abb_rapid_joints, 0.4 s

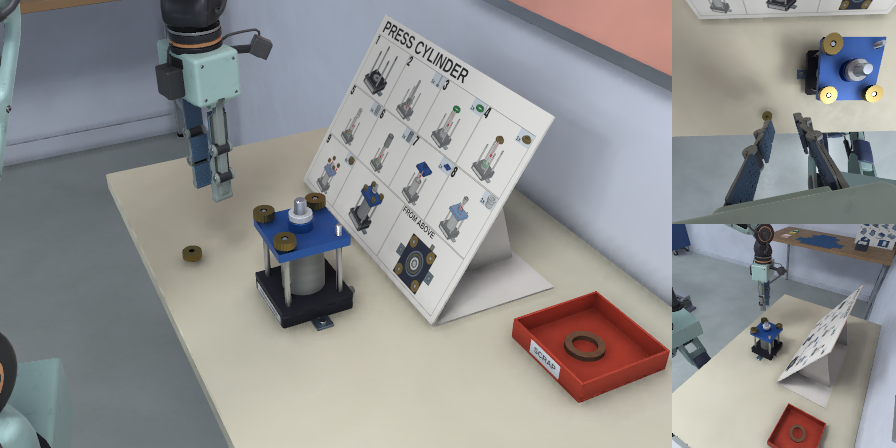R joints -41 18 18 99 -7 64 35, 291 390 952, 1 0 -100, 44 -90 1, 37. Torso joints 246. Base. Camera 256 -566 1474, 17 83 -54, 98 -21 -1
MoveAbsJ [-41.5,18.0,18.3,98.7,-6.6,64.3,35.5], vmax, fine, tool0;
g_MoveTo 36.6;
Set_torso [245.7];
Set_base [0.0,0.0,0.0];

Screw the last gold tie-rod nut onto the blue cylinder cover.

MoveAbsJ [-38.8,21.6,26.1,99.4,-10.8,61.5,-0.4], vmax, fine, tool0;
Set_base [0.0,0.2,0.0];
